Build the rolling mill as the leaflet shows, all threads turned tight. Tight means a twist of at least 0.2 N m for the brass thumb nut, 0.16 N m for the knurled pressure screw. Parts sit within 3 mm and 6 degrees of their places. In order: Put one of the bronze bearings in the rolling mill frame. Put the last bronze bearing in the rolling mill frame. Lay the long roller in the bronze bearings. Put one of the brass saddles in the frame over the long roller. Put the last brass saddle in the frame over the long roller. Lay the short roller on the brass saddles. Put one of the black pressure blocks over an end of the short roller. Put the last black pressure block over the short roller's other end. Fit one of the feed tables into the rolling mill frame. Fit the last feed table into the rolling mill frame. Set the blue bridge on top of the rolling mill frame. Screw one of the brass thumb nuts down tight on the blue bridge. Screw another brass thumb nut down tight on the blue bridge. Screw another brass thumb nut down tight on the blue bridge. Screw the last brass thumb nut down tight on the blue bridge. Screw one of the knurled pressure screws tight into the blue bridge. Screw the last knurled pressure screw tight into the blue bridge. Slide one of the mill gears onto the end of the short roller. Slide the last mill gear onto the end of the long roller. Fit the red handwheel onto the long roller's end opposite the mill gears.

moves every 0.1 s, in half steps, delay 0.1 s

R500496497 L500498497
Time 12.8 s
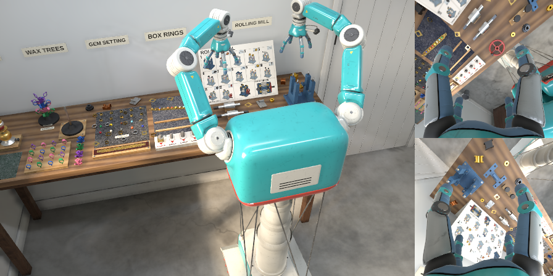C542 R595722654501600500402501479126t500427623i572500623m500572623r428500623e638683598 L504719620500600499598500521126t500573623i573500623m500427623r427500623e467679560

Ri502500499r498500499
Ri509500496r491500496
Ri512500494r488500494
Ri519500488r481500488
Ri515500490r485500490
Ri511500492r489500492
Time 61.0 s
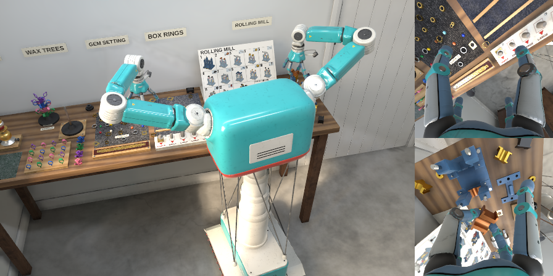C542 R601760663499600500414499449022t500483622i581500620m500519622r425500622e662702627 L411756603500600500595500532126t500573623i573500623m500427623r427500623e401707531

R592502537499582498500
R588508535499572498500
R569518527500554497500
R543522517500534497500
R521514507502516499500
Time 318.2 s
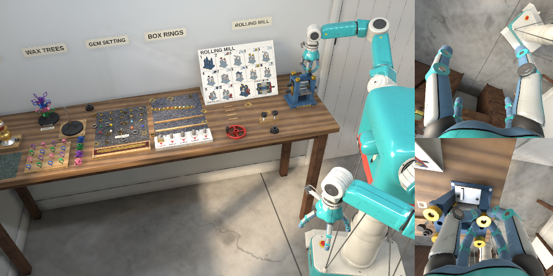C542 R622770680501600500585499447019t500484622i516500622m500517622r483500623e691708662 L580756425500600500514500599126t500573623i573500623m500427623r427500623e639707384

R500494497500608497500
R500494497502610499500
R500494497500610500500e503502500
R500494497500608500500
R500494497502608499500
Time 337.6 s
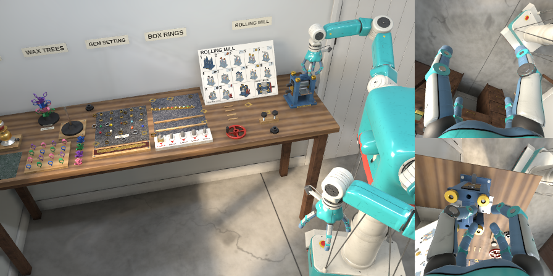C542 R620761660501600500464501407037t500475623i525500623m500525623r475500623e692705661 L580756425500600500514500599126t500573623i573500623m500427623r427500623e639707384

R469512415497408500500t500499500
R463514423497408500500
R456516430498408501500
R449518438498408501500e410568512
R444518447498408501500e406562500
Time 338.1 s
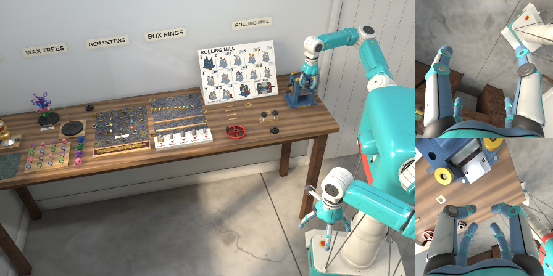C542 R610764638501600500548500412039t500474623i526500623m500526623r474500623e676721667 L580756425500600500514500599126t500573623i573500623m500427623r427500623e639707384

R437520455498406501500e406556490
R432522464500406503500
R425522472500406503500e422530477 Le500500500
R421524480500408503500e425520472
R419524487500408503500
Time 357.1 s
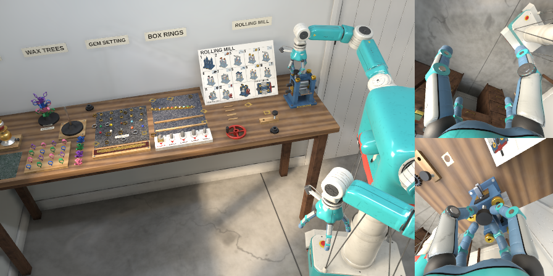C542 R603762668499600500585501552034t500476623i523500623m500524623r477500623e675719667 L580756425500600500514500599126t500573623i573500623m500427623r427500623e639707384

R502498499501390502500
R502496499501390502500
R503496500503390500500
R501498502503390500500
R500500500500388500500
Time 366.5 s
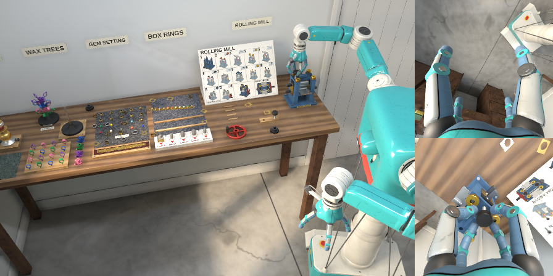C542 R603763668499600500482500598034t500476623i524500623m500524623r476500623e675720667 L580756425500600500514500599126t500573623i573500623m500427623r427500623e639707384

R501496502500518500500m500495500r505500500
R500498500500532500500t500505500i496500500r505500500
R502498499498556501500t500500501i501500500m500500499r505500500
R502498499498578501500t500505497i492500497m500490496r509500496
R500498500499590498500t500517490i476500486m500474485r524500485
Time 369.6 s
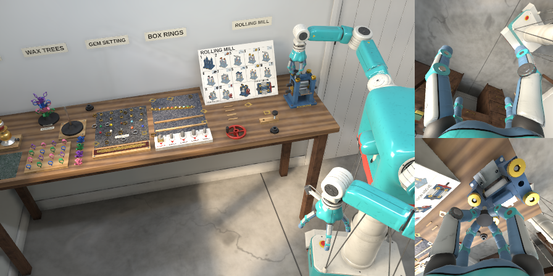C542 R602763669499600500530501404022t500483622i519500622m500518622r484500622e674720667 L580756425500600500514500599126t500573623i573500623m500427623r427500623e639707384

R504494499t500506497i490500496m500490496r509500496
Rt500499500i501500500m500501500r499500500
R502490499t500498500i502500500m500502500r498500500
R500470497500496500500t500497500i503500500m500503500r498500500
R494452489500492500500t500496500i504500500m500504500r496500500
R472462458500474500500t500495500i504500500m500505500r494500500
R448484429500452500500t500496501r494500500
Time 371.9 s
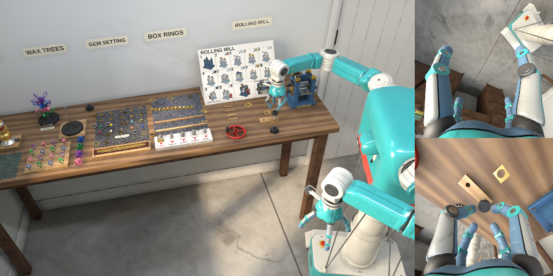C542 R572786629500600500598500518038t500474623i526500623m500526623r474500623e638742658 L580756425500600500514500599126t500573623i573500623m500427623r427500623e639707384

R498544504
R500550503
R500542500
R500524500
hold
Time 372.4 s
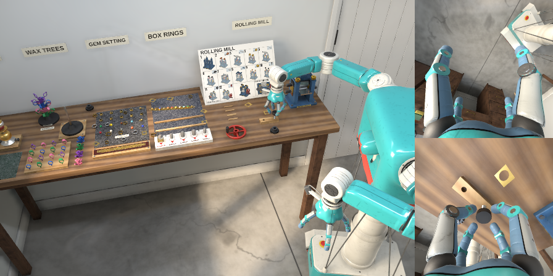C542 R572796629500600500598500518038t500474623i526500623m500526623r474500623e638747658 L580756425500600500514500599126t500573623i573500623m500427623r427500623e639707384

hold
hold
Rt500506500i494500500m500495500r505500500
hold
Rt500506500i494500500m500495500
Rt500504500i495500500m500495500r505500500
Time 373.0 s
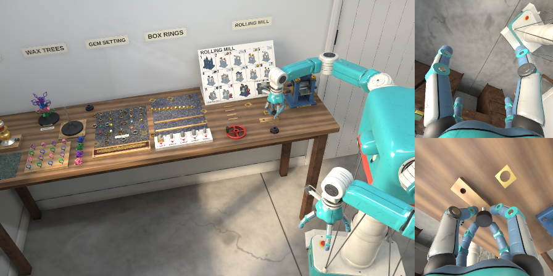C542 R571797629500600500598500518030t500479623i522500624m500522623r478500623e638747658 L580756425500600500514500599126t500573623i573500623m500427623r427500623e639707384

Rt500503499i495500498m500496499r504500499
Rt500507497i489500495m500489496r511500496
Rt500512493i483500490m500483491r517500491
Rt500513493i482500490m500481490r519500490
hold
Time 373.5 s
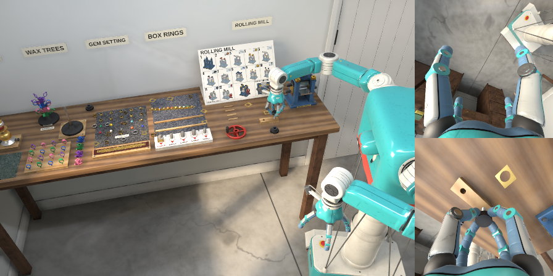C542 R571797629500600500598500518024t500482622i518500622m500519623r480500623e638747658 L580756425500600500514500599126t500573623i573500623m500427623r427500623e639707384

hold
R503484500
R503470500
R500462500
R501458502500498500500
R508440507499488498500
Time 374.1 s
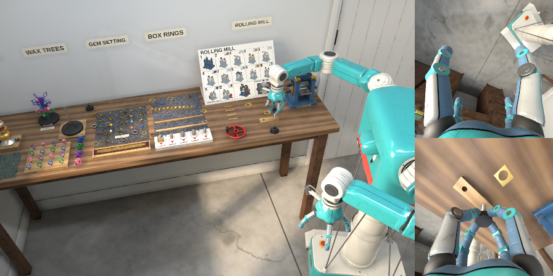C542 R572792629500600500598500518023t500483622i517500622m500519623r481500623e638745658 L580756425500600500514500599126t500573623i573500623m500427623r427500623e639707384

R519422515499474498500
R535412529498454501500
R550414542500432503500
R559420550500416503500
R563424552500408500500
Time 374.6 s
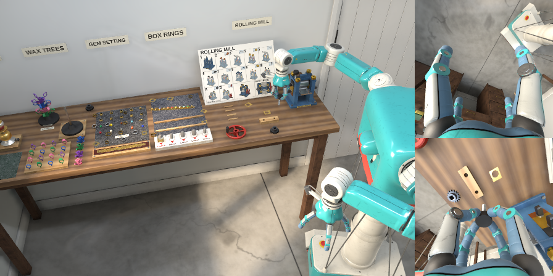C542 R578773635500600500587500550023t500483622i517500622m500519623r481500623e645735662 L580756425500600500514500599126t500573623i573500623m500427623r427500623e639707384

R562430551500404500500t500511495i484500492
R559436550500402500500
R561442552500402500500
R562444551498402501500
R563446552498402501500
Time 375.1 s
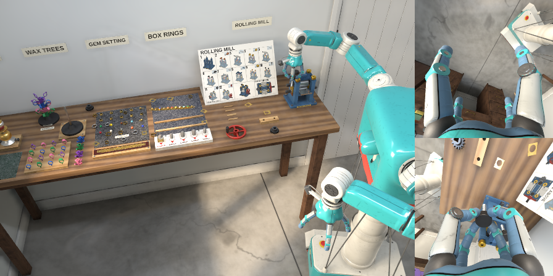C542 R595755649500600500516500599023t500482622i517500622m500519623r481500623e662725667 L580756425500600500514500599126t500573623i573500623m500427623r427500623e639707384

R567452557501400502500
R571460562501400502500
R575472564500404500500m499481490r519500490
R572502560500410500500
R565534554500420500500e579444469
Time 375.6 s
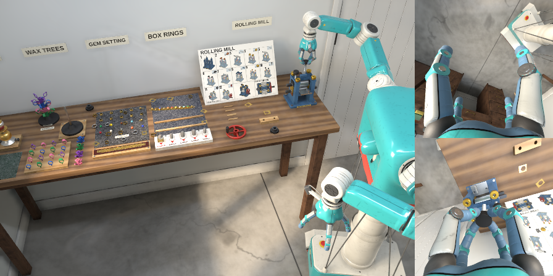C542 R614745665500600500432500573023t500482622i517500622m500519623r481500623e683713665 L580756425500600500514500599126t500573623i573500623m500427623r427500623e639707384

R543550532500442500500e550470479
R518550514498462501500
R505532504500480500500
hold
hold
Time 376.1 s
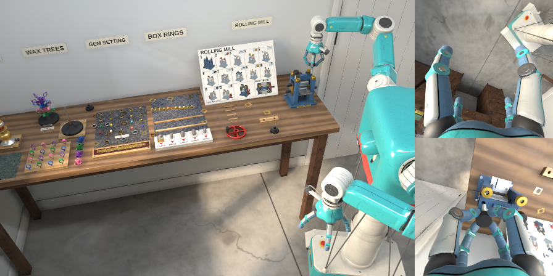C542 R623756672500600499406501534023t500482622i517500622m500519623r481500622e694705660 L580756425500600500514500599126t500573623i573500623m500427623r427500623e639707384

hold
R500498500
hold
hold
R500508497503500500500t500514493i481501491m499478487r522501487
R500520497506500501500t500519489i475500485m499471481r529500481
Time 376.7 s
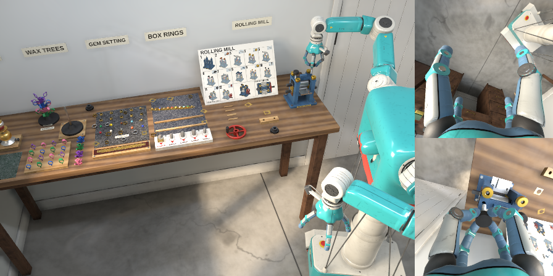C542 R623756672500600500406501534023t500482622i517500622m500519623r481500622e694705660 L580756425500600500514500599126t500573623i573500623m500427623r427500623e639707384

R502520499506500501500i474500484m499471481
R502516499i473500484m499471481r529500481
R502514499m499471480
R501516502500504500500m499470480
R500506503500524500500m499470480
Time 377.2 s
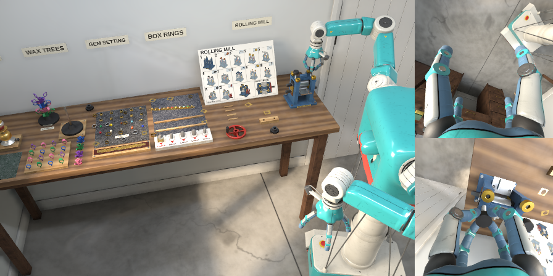C542 R623762672500600502406500534022t500483622i517500622m500519622r481500622e695705660 L580756425500600500514500599126t500573623i573500623m500427623r427500623e639707384

R498500501501548502500m499471481
R498500501501574502500
R498500501500596503500
R500500503500606503500
R500500503500608503500i474501484m499471481
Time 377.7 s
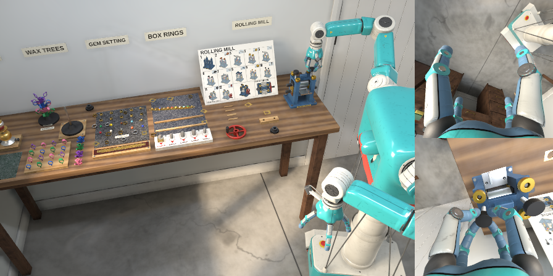C542 R623762672500600502443498582022t500483622i517500622m500519622r481500622e694704660 L580756425500600500514500599126t500573623i573500623m500427623r427500623e639707384

R500500503501608502500i474501484m499471481
R501500502501608502500i474501484m499471481
R501500502501608502500i474501484m499471481
R501500502500604503500i474501484m499471481
R501500502500578503500m499471480
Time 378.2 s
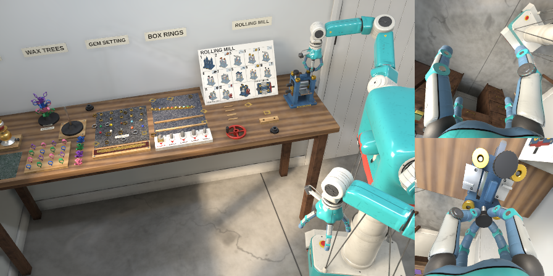C542 R623762672501600503538497592022t500483622i517500622m500519622r481500622e694703659 L580756425500600500514500599126t500573623i573500623m500427623r427500623e639707384

R501500502500552500500i474501484m499471481r529501481
R503500500500538500500i474501484m498471481r529501481
R503500500501536502500i474501484m498471481r529501481
R503500500501536502500i474501484m498471481r529501481
R503500500500540500500i474501484m498471480r529501481
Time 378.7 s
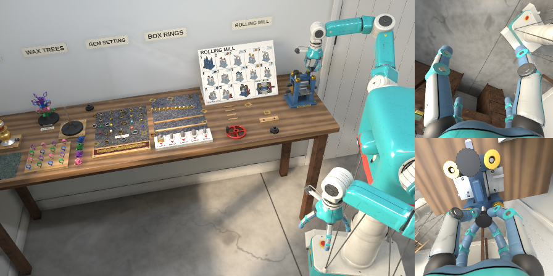C542 R623762672500600503575498566022t500483622i517500622m500519622r481500622e694702658 L580756425500600500514500599126t500573623i573500623m500427623r427500623e639707384

R503500500500564500500i474501484m498471480r529501481
R503502500501586502500i474501484m498471481r529501481e500500500
R503500500501576502500i474501484m498471481r529501481
R502500499500552500500i474501484m498471481r529501481
R502500499500538500500i474501484m498471480r529501481
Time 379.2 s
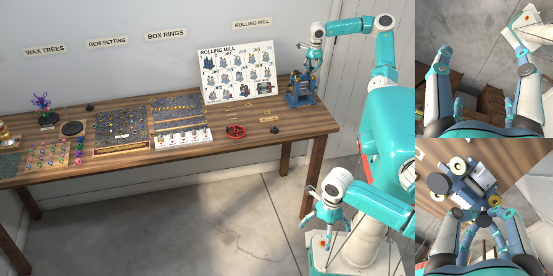C542 R623762672500600503599499512022t500483622i517500622m500519622r481500622e694702658 L580756425500600500514500599126t500573623i573500623m500427623r427500623e639707384

R502500499500534500500i474501484m498471480r529501481
R502500499501534502500i474501483m498471480r529501481
R502500499501540502500i474501483m498471480r529501481
R502500499500566500500i474501484m498471481r529501481
R502500499498592501500i474501484m498471481r529501481
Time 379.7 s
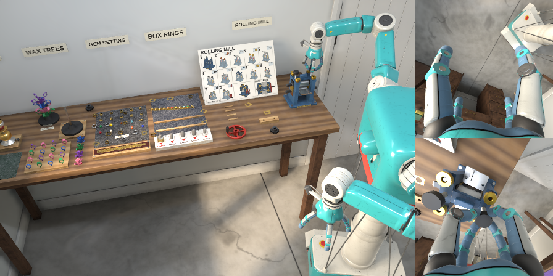C542 R623762673500600503597500475022t500483622i517500622m500519622r481500622e694701658 L580756425500600500514500599126t500573623i573500623m500427623r427500623e639707384

R502500499500604503500i474501484m498471481r529501481
R500500497501602502500i474501483m498471480r529501481
R500500497501576502500i474501484m498471481r529501481
R500500497501550502500i474501484m498471481r529501481
R500500497500538500500i474501484m498471481r529501481
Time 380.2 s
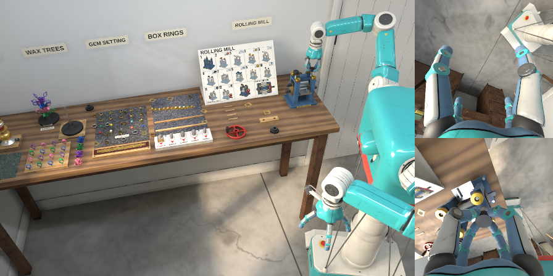C542 R624762673501600503548502412022t500483622i517500622m500519622r481500622e693698656 L580756425500600500514500599126t500573623i573500623m500427623r427500623e639707384

R499500498498536501500i474501484m498471481r529501481
R499500498498536501500i474501484m498471481r529501481
R499500498501540502500i474501484m498471481r529501481
R499500498501564502500i474501484m498471481r529501481
R499500498501586502500i474501484m498471481r529501481
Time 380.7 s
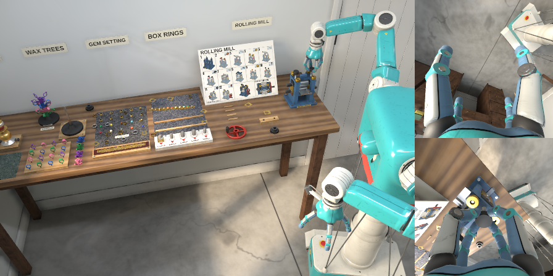C542 R624762672501600503512503401022t500483622i517500622m500519622r481500622e693697655 L580756425500600500514500599126t500573623i573500623m500427623r427500623e639707384

R499500498500574503500i474501484m498471481r529501481
R499500498500550503500i474501484m498471481r529501481e499498498
R499500498500538500500i474501484m498471481r529501481
R499500498500536500500i474501484m498471481r529501481
R497500500501536502500i474501484m498471481r529501481
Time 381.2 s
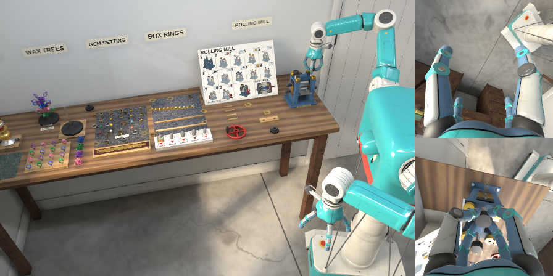C542 R624762672501600502458503410022t500483622i517500622m500519622r481500622e692695654 L580756425500600500514500599126t500573623i573500623m500427623r427500623e639707384

R497500500501540502500i474501484m498471481r529501481
R497500500500564503500i474501484m498471481r529501481
R497500500500586503500i474501484m498471481r529501481
R497500500501574502500i474501484m498471481r529501481
R497500500501550502500i474501484m498471481r529501481
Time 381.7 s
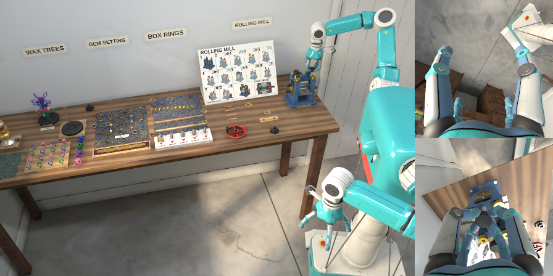C542 R624762672501600502415502447022t500483622i517500622m500519622r481500622e691691651 L580756425500600500514500599126t500573623i573500623m500427623r427500623e639707384

R498500501501538502500i474501484m498471481r529501481
R498500501500536503500i474501484m498471481r529501481
R498500501498536501500i474501484m498471481r529501481
R498500501500532500500i474501484m498471481r529501481
R498500501501520502500i474501484m498471481r529501481
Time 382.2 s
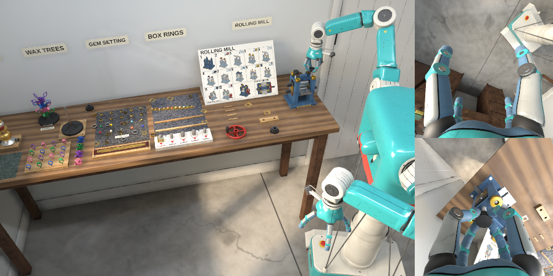C542 R624762672501600502402501480022t500483622i517500622m500519622r481500622e689688649 L580756425500600500514500599126t500573623i573500623m500427623r427500623e639707384

Ri474501484m498471481r529501481
Ri474501484m498471481r529501481
Ri474501484m498471481r529501481
R500498500500500500500i474501484m498471481r529501481
Ri474501484m498471481r529501481
Ri474501484m498471481r529501481
Ri474501484m498471481r529501481
R500498500500500500500i474501484m498471481r529501481
Ri474501484m498471481r529501481
Ri474501484m498471481r529501481
Ri474501484m498471481r529501481
Rt499518490i475501485m498472482r528501482
R500498500500496500500t500509496i487501494m499485493r515501493
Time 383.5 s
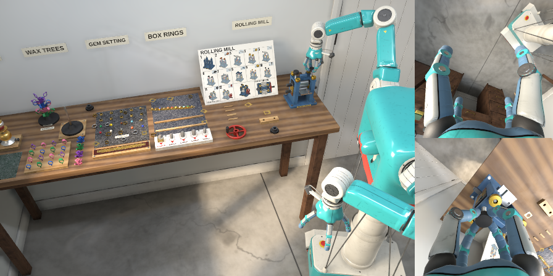C542 R624762672500600502401501486022t500483622i517500622m500519622r481500622e688687648 L580756425500600500514500599126t500573623i573500623m500427623r427500623e639707384

R498498501502490499500t500499500i500500501m500500501r500500501
R498498501502462499500t500498500i501500500m500501500r499500500
R498498501500424500500t500498500i502500500m500503500r498500500
R498498501499400498500t500498499i502500499m500503499r498500499
R500496500500392497500i502500499
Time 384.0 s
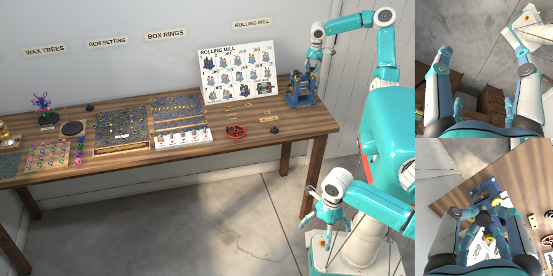C542 R623762672500600502414502449028t500479623i520500623m500521622r479500623e690689650 L580756425500600500514500599126t500573623i573500623m500427623r427500623e639707384

R500496500500392497500m500501500r500500499
R502496499500392497500
R501496502499394498500
R502496499499394498500
R502498499499392498500t500499501i502500501r499500501
